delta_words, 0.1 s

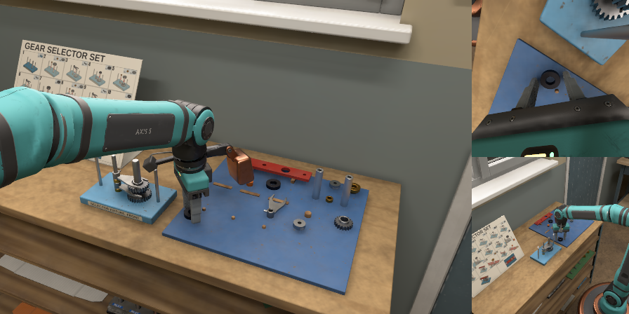R -85 595 734, 0 100 0, -39 0 92, 49. Base. Camera 619, 1 52 85, 100 -3 0

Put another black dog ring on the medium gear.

R right 0 tipaway 0 close 20 B500500500
